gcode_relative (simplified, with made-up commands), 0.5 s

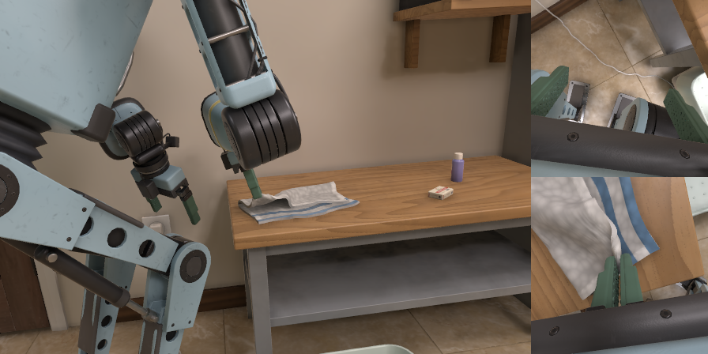R 331 -156 519, 18 -21 -96, -78 -62 -1, 5. L 183 -39 500, 36 9 -93, 7 -100 -7, 110. Camera -341 -722 822, 75 60 -29, 61 -79 -6

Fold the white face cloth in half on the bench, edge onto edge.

T1 G91 G1 X-0.5 Y-0.5 Z-2.5 A-0.1 B0.1 C0.5 S6.4
